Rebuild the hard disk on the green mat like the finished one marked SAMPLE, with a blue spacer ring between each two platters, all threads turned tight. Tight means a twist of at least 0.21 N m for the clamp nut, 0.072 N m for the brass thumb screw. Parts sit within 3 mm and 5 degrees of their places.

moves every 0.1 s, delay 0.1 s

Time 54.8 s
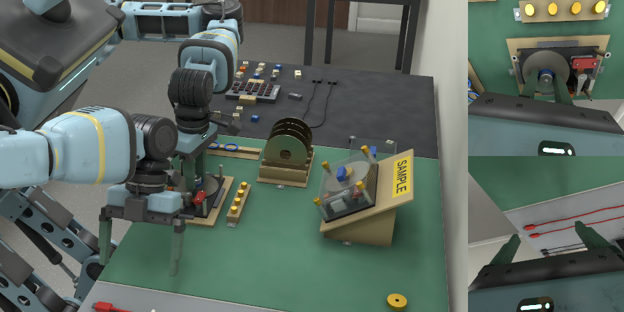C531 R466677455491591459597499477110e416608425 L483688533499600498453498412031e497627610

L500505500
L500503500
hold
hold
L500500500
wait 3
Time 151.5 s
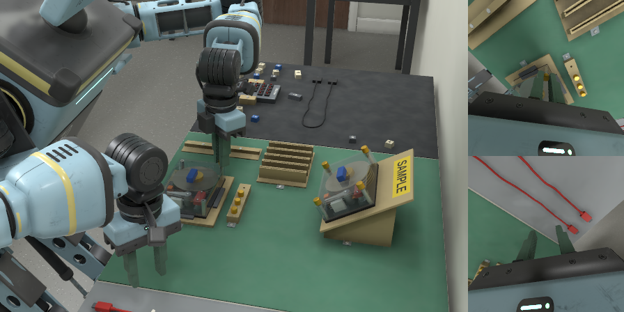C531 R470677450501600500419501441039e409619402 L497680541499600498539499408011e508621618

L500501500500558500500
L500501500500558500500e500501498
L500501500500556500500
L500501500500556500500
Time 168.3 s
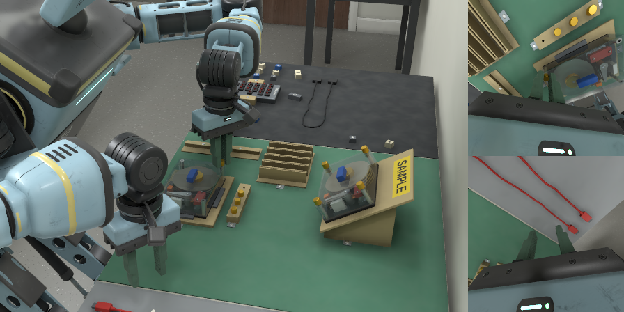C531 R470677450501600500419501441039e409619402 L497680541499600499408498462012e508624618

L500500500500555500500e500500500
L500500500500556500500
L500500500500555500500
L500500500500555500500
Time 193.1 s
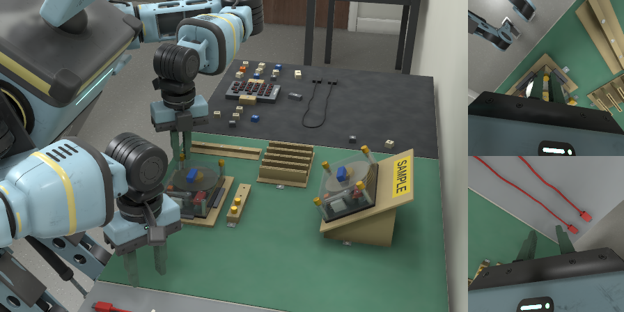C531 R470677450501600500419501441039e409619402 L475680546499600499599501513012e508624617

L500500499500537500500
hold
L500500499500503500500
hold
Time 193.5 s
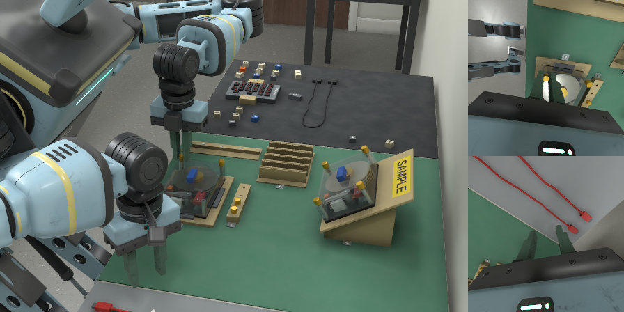C531 R470677450501600500419501441039e409619402 L475680546499600499595500470012e508623617

hold
L500500499500476500510
L500500499499453500508
L500500500499446500500e499495501
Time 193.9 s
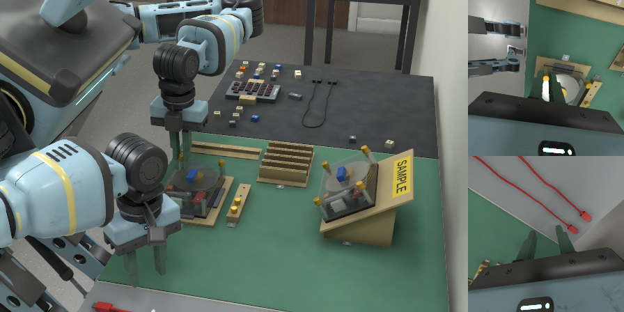C531 R470677450501600500419501441039e409619402 L475680546499600499600501493022e508623617

L500500501500445500500
L500500501500445500500
L500500500500445500500
L500500500500445500500e500496501
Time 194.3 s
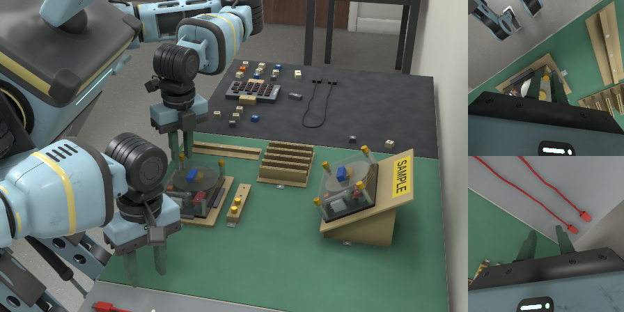C531 R470677450501600500419501441039e409619402 L475680546499600498572502569020e508622617

L500500500500446500500
L500500500499446500500
L500500500499445500500e499495501
L500500500500445500500
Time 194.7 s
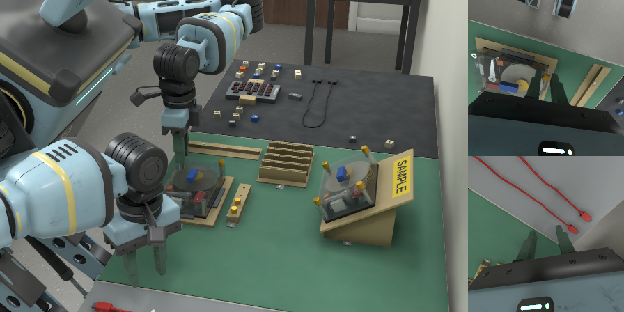C531 R470677450501600500419501441039e409619402 L475680546499600498498502600020e508620617

L500500500500445500500
L500500500500445500500e499494499
L500500500500445500500
L500500500499446500500
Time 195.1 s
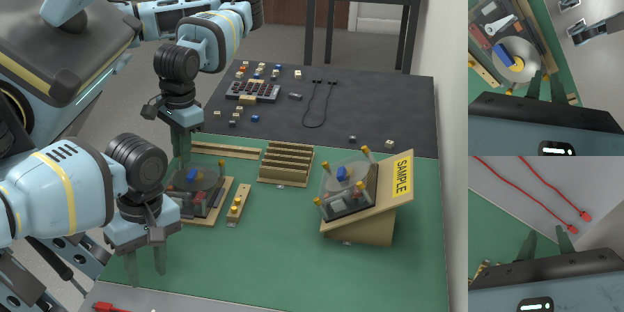C531 R470677450501600500419501441039e409619402 L475680546499600498424500565020e508618617

L500500500500446500500
L500500500500445500500e499494500
L500500500500445500500
L500500500500445500500
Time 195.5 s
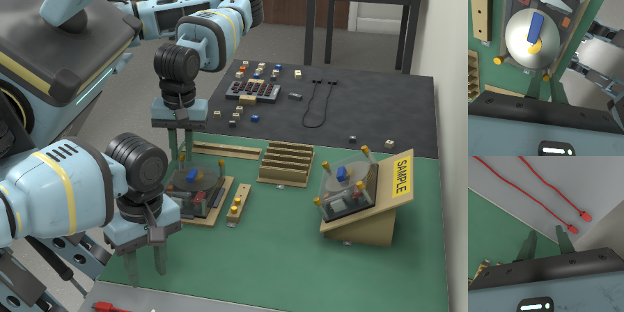C531 R470677450501600500419501441039e409619402 L475680546499600498401499488020e508616617

L500500500500445500500e499495499
L500500500500445500500
L500499500500446500500
L500499500500446500500e499494500
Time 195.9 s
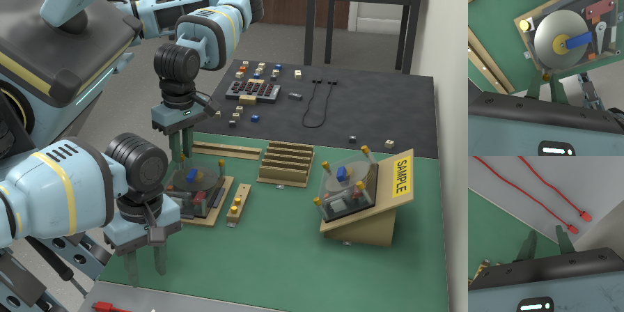C531 R470677450501600500419501441039e409619402 L475680546499600498443498418020e507615617

L500500500500446500500
L500500500500445499500
L500500500500445500500e498492498
L500500500500445500500
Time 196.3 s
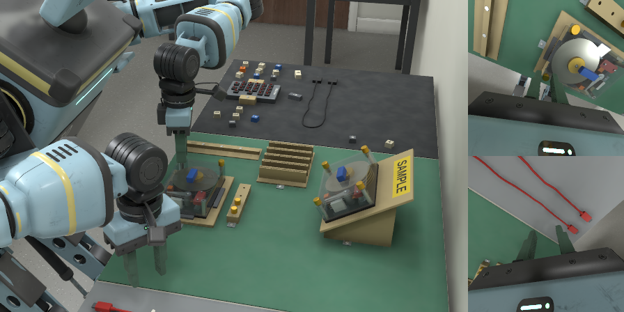C531 R470677450501600500419501441039e409619402 L475680546499600498521498402020e507612617

L500500500500453500481
L500500500500494500500
L500500500500536500500
L500500500500554500500e501505501
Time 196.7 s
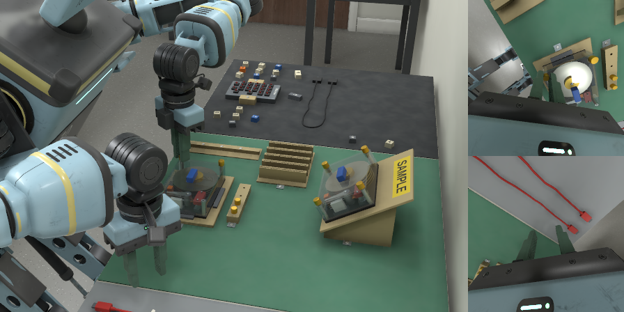C531 R470677450501600500419501441039e409619402 L475680546499600498552499415012e507612617

L500500500500556500500
L500500500500556500500e500504499
L500500500500557500500
L500500500500556500500
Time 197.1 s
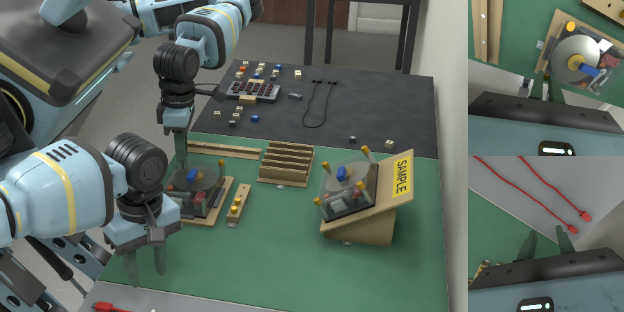C531 R470677450501600500419501441039e409619402 L475680546499600498470498405012e507614617

L500500500500556500500e501505501
L500500500500556500500
L500500500500556500500e500503500
L500500500500556500500
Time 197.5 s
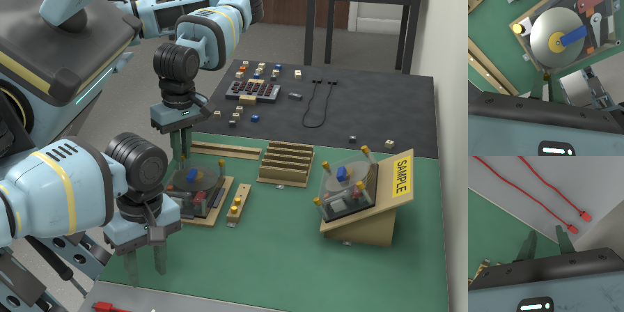C531 R470677450501600500419501441039e409619402 L475680546499600498409498460012e508616617

L500500500500557500500
L500500500500557500500e500503499
L500500500500556500500
L500500500500556500500
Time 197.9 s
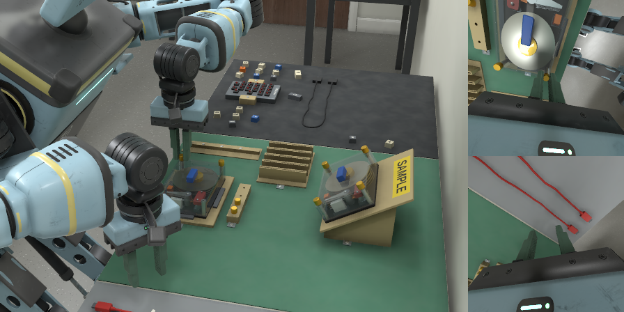C531 R470677450501600500419501441039e409619402 L475680546499600498410500543012e508618618

L500500500500555500500e500503499
L500500500500556500500
L500500500500556500500
L500500500500556500500e500503499
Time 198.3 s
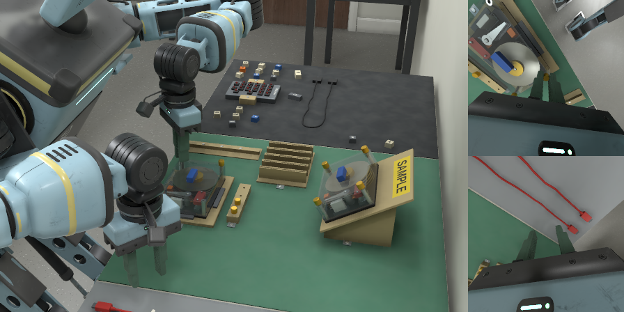C531 R470677450501600500419501441039e409619402 L475680546499600498473502596012e508621618

L500500500500556500500
L500500500500556500500
L500500500500556500500e500501499
L500500500500556500500
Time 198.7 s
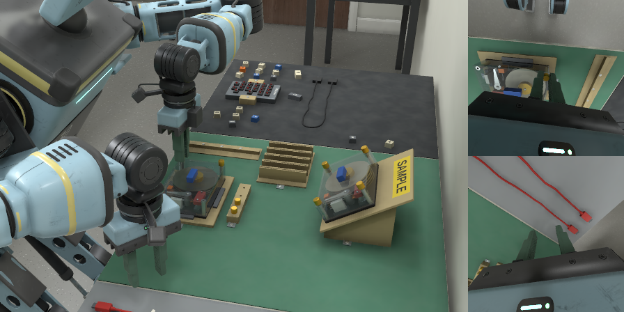C531 R470677450501600500419501441039e409619402 L475680546498600498554503584012e508622617

L500500500500557500500
L500500500500556500500e500502499
L500500500500556500500
L500500500500554500500
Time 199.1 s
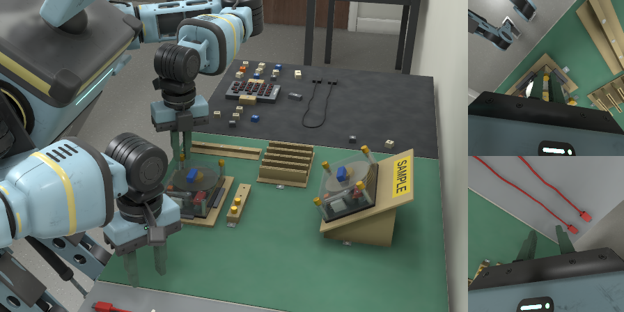C531 R470677450501600500419501441039e409619402 L475680546498600498599502513012e508623617

L500500500500536500500
L500500500500514500500
hold
hold
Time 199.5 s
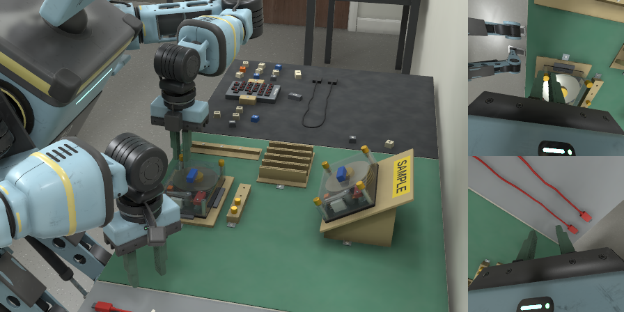C531 R470677450501600500419501441039e409619402 L475680546499600498595501470012e508624617

L500500500500476500510e499495498
L500500500500451500508
L500500500500443500500
L500500500500443500500
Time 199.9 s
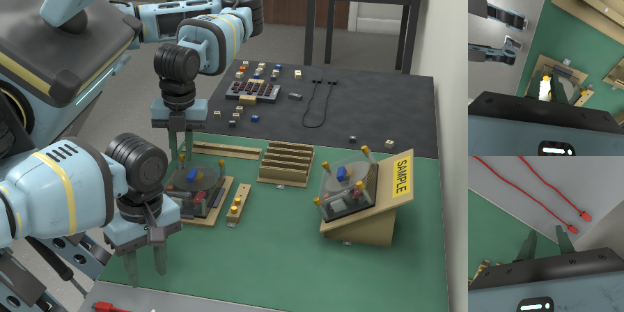C531 R470677450501600500419501441039e409619402 L475680546498600498599502517020e508623617

L500500500500442500500e499494499
L500500500500442500500
L500500500500442500500
L500500500500443500500e500497501
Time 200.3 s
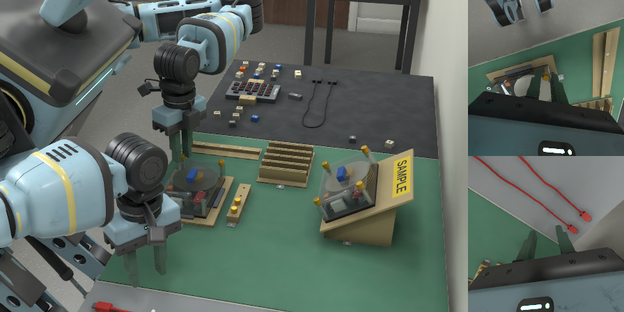C531 R470677450501600500419501441039e409619402 L475680546499600498550502587020e508621617

L500500500500442500500
L500500500500442500500e499494499
L500500500500443500500
L500500500500443500500
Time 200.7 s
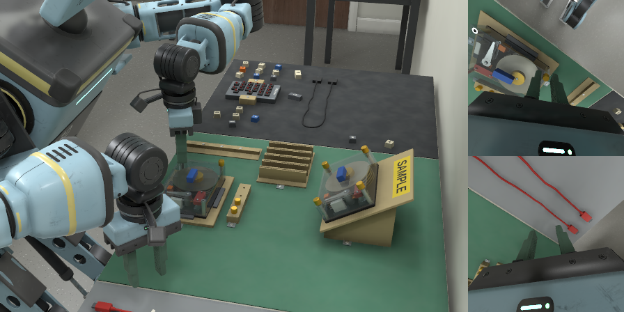C531 R470677450501600500419501441039e409619402 L475680546499600498465501594020e508619617

L500500500500442500500
L500500500500442500500e499495499
L500500500500443500500
L500500500500442499500e499492500
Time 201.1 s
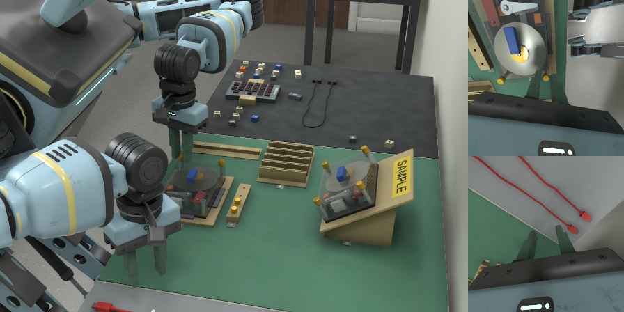C531 R470677450501600500419501441039e409619402 L475680546499600498406499533020e508618617

L500500500500442499500
L500500500500443500500
L500500500499443500500
L500500500500450500481e499495499
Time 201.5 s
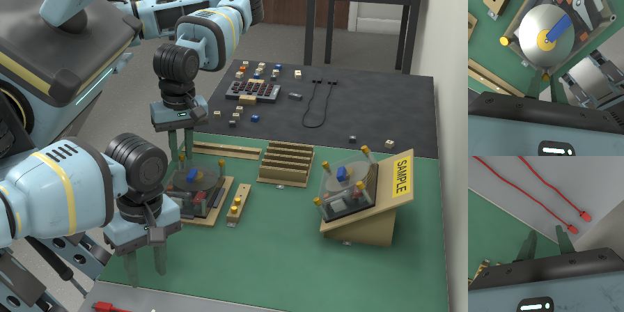C531 R470677450501600500419501441039e409619402 L475680546499600498414498449020e508616617

L500500500500490500500
L500500500500534500500
L500500500500553500500e500503499
L500500500500556500500
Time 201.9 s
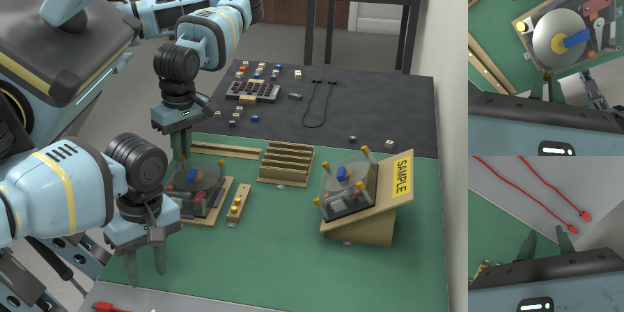C531 R470677450501600500419501441039e409619402 L475680546499600498412498453011e508616617

L500500500500556500500
L500500500500557500500e501505501
L500500500500556500500
L500500500500556500500e500503499
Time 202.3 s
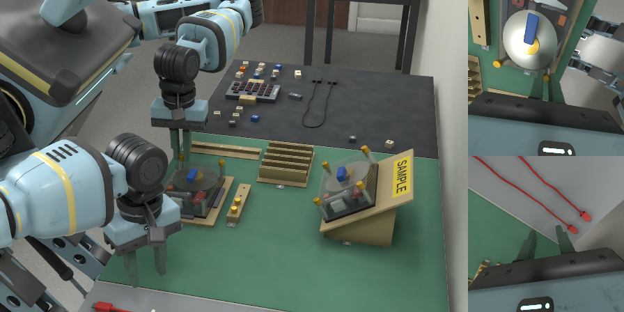C531 R470677450501600500419501441039e409619402 L475680546499600498407500537011e508619617

L500500500500556500500
L500500500500557500500e500503499
L500500500500557500500
L500500500500557500500e500503499
